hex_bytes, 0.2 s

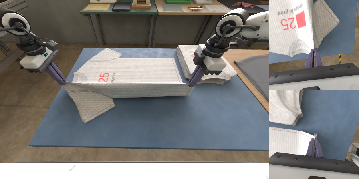R 274 380 326, 0 100 0, -2 0 -100, 4. L -353 380 337, 0 100 0, -2 0 -100, 4. Base. Head 0 53. Camera 484, 0 80 60, 100 0 0

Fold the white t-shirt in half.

8027E97B2800800800FF27F67E17A9800800800FD6800800800800800
